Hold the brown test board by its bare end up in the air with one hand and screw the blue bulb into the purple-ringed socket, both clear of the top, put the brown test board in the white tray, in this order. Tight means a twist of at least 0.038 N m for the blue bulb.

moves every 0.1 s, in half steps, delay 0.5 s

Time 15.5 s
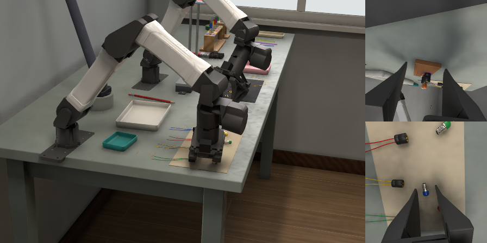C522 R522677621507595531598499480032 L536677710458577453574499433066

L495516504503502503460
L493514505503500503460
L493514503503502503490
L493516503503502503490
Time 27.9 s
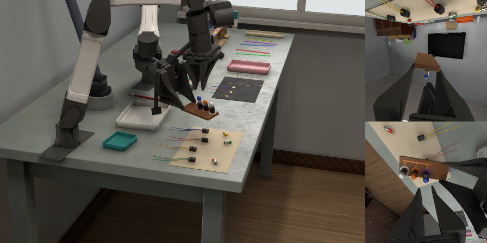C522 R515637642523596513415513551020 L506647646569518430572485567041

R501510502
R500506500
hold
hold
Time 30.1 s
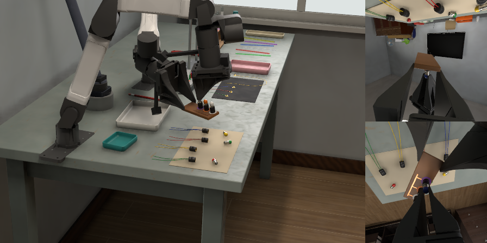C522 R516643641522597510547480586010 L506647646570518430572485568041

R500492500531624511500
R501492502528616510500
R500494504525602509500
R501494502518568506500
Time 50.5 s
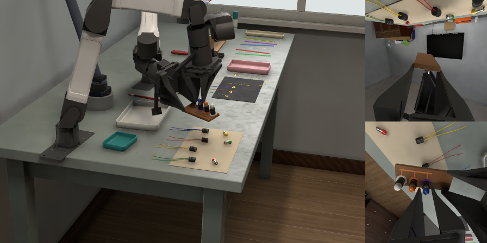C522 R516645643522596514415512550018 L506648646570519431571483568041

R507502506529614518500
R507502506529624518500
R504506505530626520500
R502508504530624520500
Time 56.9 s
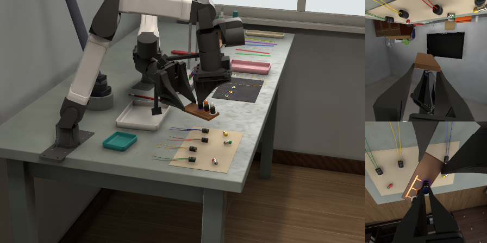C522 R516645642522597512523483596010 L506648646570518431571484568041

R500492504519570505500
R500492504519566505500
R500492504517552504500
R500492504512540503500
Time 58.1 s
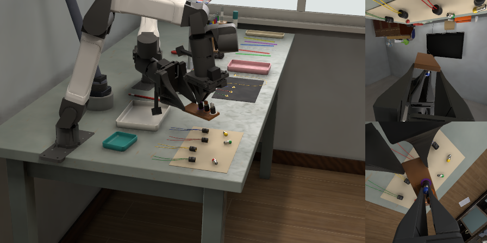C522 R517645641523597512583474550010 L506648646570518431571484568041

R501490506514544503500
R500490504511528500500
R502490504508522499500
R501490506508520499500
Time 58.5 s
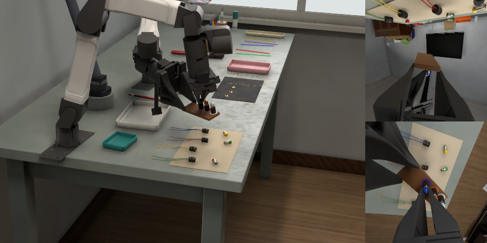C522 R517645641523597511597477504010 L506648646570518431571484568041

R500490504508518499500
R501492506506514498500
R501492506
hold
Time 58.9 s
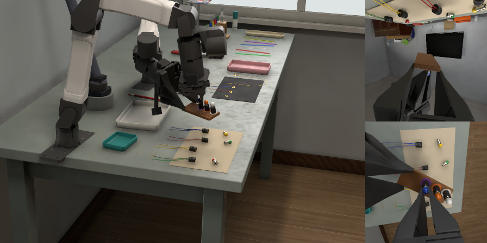C522 R517645641523597511596480481010 L506648646570518431571484568041

hold
R502492504503500497509
R501492502501502497500
hold
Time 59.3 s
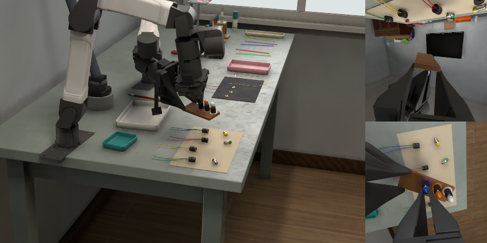C522 R516645641523597511594481473010 L506647646570518431571484568041

R503494501498494496500
R502494506491456493500
R505494511483414490500
R508496508476386489500
R506502504471376488500
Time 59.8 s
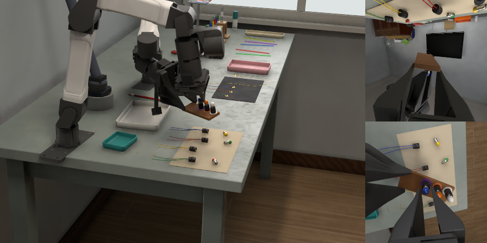C522 R516645641523597511594481472019 L506647646570518431571484568041

R502506504468374487500
R501506502470378487500
R501504502476396489500
R501502502482418493500
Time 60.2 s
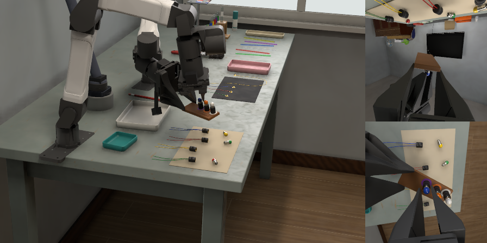C522 R517644642523597512597476503019 L506647646570518431571484568041

R501502502488448497500
hold
hold
R497500497502508499490
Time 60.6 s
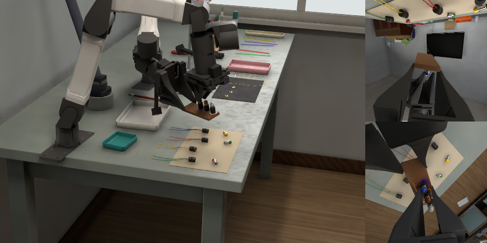C522 R517644642523597511562476575019 L506647646570518431571484568041

R493496494507522497500
R492496497513546499500
R492494501519562503497
R494494502518560506500
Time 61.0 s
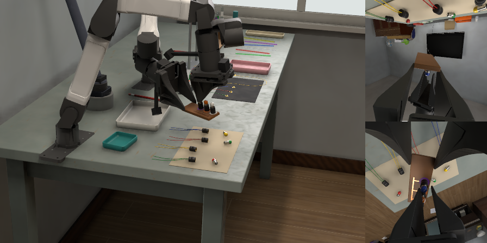C522 R517644642522597512544479587019 L506647646570518431571484568041

R494494502515548504500
R495494504512536503500
R495494504512532502500
R495494504510530502500
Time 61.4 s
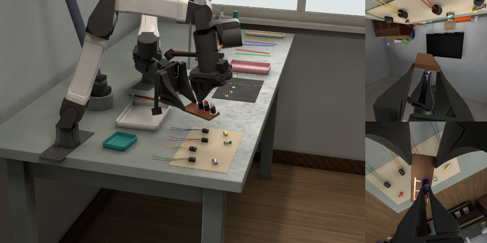C522 R517644641525596511557476578010 L506648646570518431571484568041

R495494504510530502500
R495494504511528504500
R498494505512528503500
R498494505512530502500
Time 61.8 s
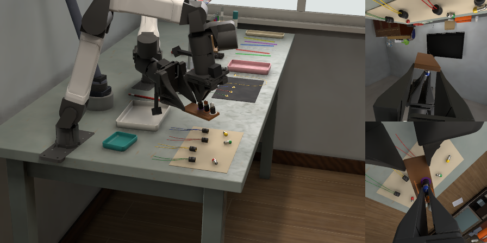C522 R516644641525596511577473558010 L506648646570518431571484568041

R500500500500500500500 L500500500500500500500
hold
hold
hold
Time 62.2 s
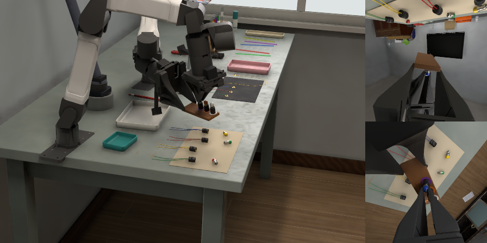C522 R516644641525596510586473543010 L506648646570518431572483568041

hold
R502498499500500500500
R501496502507514501500
R501494506512532503500
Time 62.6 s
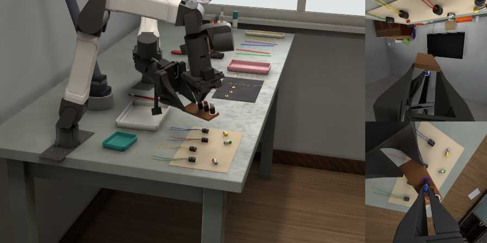C522 R516644641525596510588473540010 L506648646570518431572483568041

R499494507517544504500
R498494505517548504500
R498492505512536502500
R498492505509522501500
hold
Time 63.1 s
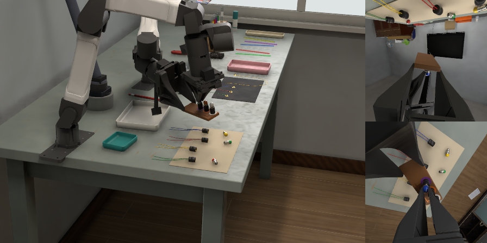C522 R516644641524596511592474530010 L506648646570519431571483568041

hold
R499492503504502498509
R500490500501500497500
R500480500500498496500
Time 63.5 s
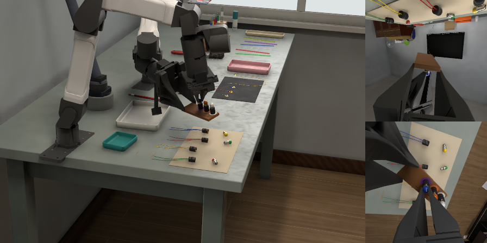C522 R516644641524596511596474513010 L506648646570519431571483568041

R498466496500496496500
R494446492
R490432482
R487440464499500498500
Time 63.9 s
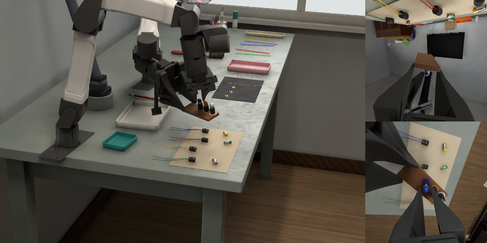C522 R516644641524596510596474513019 L506648646570519431572483568041

R483458444501500502500 L500496500500502500500
R480470433501500502500 L501492513504508500500
R477480427 L498484525512518502500
R476486428501500502500 L490476542519532503500
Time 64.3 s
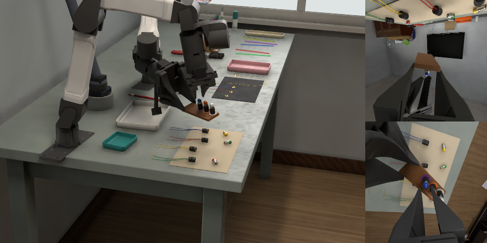C522 R515638639525596511595474515019 L506648646570519431572483568041

R474492430 L481468552520544507500
R478494440501500502500 L469470564521552508500
R481494451 L459476576522554510500
R489494470 L451488584523556512500
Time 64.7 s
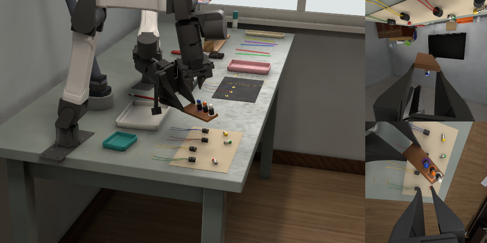C522 R512633629525596510595474515019 L506648647567522429575481564041

R494496485 L445500591523556514500
L443510594522556515500
L440518598520554515500
L440526600519554514500
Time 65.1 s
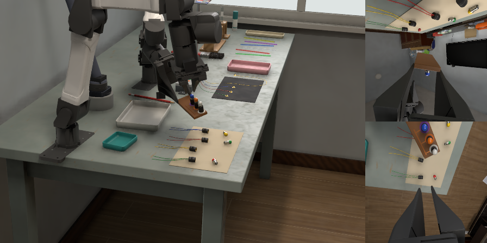C522 R507631618524597509596475515019 L500644658540536416592478534041

L442532597519554514500
L446536588516550513500
L452534575514544513500
L464526557509534511500
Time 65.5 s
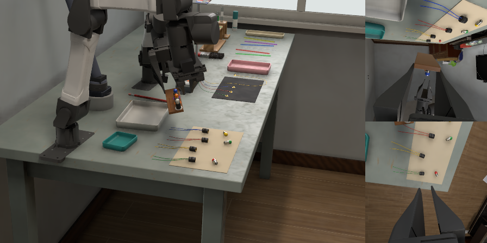C522 R507631617524597509596475515019 L491646672511548413599484503041

L475516539505524507500
L486508523
hold
hold
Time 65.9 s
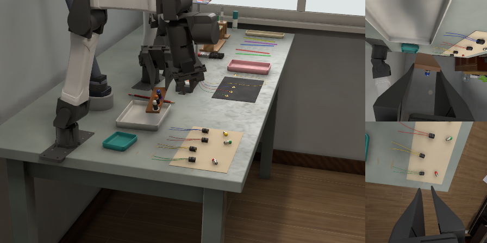C522 R507631617524597509596475515019 L481653688479558421595494470041

hold
L484518498502502504508
L472536495504504505500
L473546492
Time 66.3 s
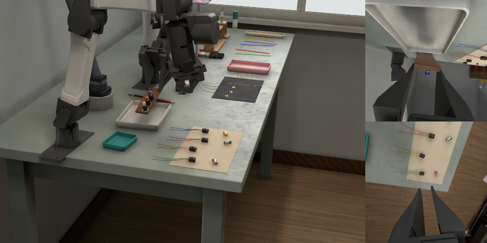C522 R507631617524597509596475515019 L479655692473559424593496464041

L482544494501502502508
L492536497
L497526497
L498520496503502497500
L500522500508502494500
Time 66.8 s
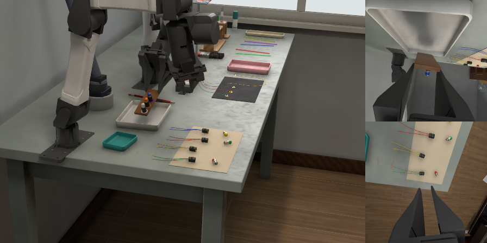C522 R507631617524597509596475515019 L476659691471560426593499463041

L502528504516502491500
L505532507518500492500
L506534508520500491508
L505538511520498491500
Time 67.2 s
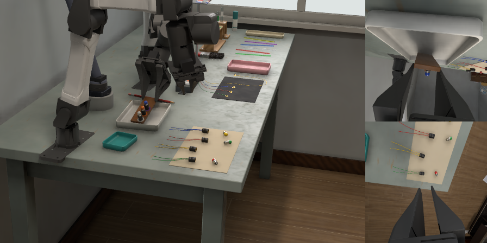C522 R507631617524597509596475515019 L475663690471559425593498462041

L505538511520498491500
L504536509520500491500
L505532507518500492500
L505528507517500493500
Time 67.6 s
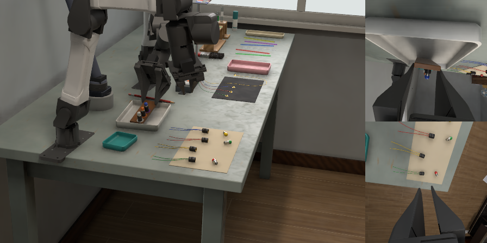C522 R507631617524597509596475515019 L475666691472564429592498462041

L503522507
L502516506509500496500
L502516506509500496500
hold
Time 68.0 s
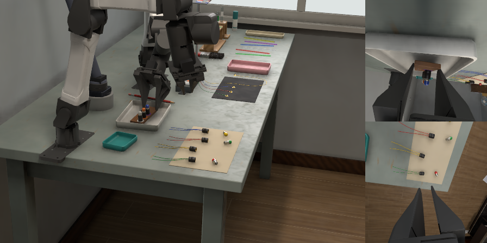C522 R507631617524597509596475515019 L476672691475572435592498462042

hold
hold
L501508506506500498519
L500500500502500499500
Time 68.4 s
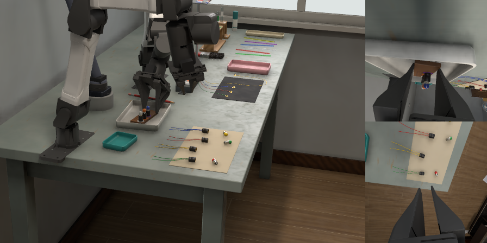C522 R507631617524597509596475515019 L476673691476574438592498462041

L499490498499500498500
L500480496497500499500
L503470497496502500500
L507456497
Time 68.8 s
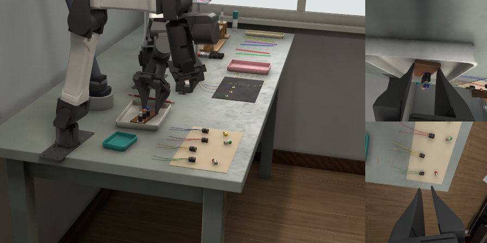C522 R507631617524597509596475515019 L476673691476574438592498461048

L505436502
L508420509
L512406523
L514404533
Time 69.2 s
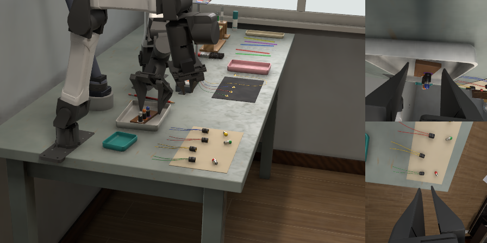C522 R507631617524597509596475515019 L476672691476574438592498461060

L516412537
L512430534
L511450526
L508466518
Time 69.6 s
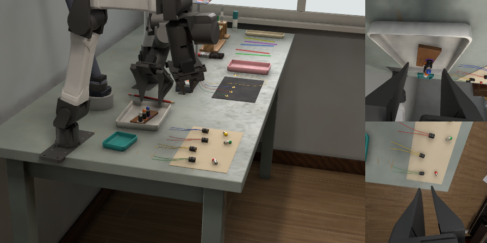C522 R507631617524597509596475515019 L477662693475574437592497461060

hold
hold
hold
hold
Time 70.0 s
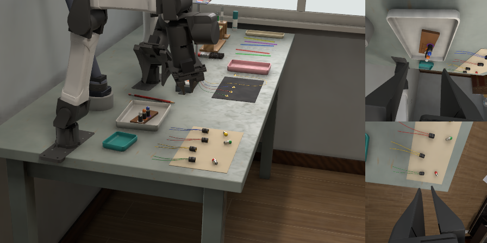C522 R507631617524597509596475515019 L479650699475574437592497461060

hold
hold
hold
hold
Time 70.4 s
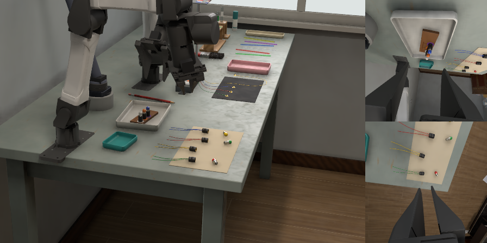C522 R507631617524597509596475515019 L480649700475574437592497461060

hold
hold
hold
hold
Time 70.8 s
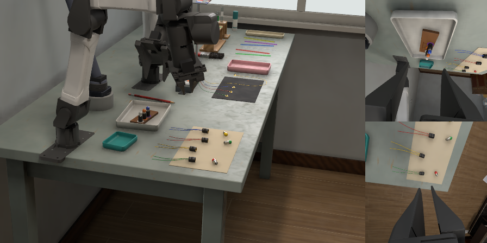C522 R507631617524597509596475515019 L480649700475574437592497461060

hold
hold
